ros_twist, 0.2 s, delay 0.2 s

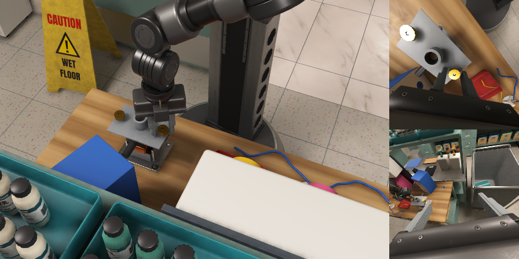R 443 -373 428, 74 34 -58, 42 -91 -1, 110. L 512 111 124, 0 0 -100, -65 76 0, 32. Camera 1029 536 972, -51 -33 -79, -54 84 -1

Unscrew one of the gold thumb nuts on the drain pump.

right_twist: {linear: {x: 0.000, y: 0.000, z: 0.000}, angular: {x: 0.00, y: 0.00, z: 0.00}}
right_gripper: {position: 0.110}
left_twist: {linear: {x: 0.000, y: 0.002, z: -0.001}, angular: {x: -0.04, y: 0.01, z: -0.04}}
left_gripper: {position: 0.018}
